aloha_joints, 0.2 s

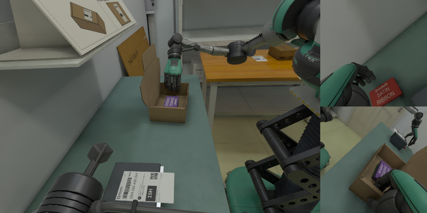R joints 42 43 -20 92 86 -92 -65, 506 -231 834, 3 3 -100, 4 100 3, 3, tips 16 40 122, 22 59 125, 4 59 124, -13 58 121, -27 57 109. L joints 70 43 -40 54 59 -61 -4, 701 412 846, 0 -1 -100, -100 5 0, 64, tips 15 -8 125, 21 -86 126, 4 -87 125, -13 -87 121, -27 -88 110. Torso joints 197. Base. Camera 496 498 1201, 11 -84 -54, -99 -9 -7
[1.227, 0.742, -0.707, 0.937, 1.025, -1.061, -0.074, 0.67, 0.015, -0.008, 0.125, 0.021, -0.086, 0.126, 0.004, -0.087, 0.125, -0.013, -0.087, 0.121, -0.027, -0.088, 0.110, 0.740, 0.746, -0.345, 1.607, 1.496, -1.614, -1.129, 0.04, 0.016, 0.040, 0.122, 0.022, 0.059, 0.125, 0.004, 0.059, 0.124, -0.013, 0.058, 0.121, -0.027, 0.057, 0.109, 0.197, 0.000, 0.000, 0.000]

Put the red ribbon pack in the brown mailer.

[1.213, 0.728, -0.707, 0.918, 1.024, -1.037, -0.086, 0.67, 0.015, -0.007, 0.125, 0.021, -0.086, 0.126, 0.004, -0.086, 0.125, -0.013, -0.087, 0.121, -0.028, -0.089, 0.110, 0.741, 0.745, -0.346, 1.606, 1.495, -1.613, -1.129, 0.00, 0.016, 0.066, 0.108, 0.020, 0.039, 0.116, 0.005, 0.052, 0.121, -0.013, 0.056, 0.121, -0.027, 0.057, 0.109, 0.197, 0.000, 0.000, 0.000]
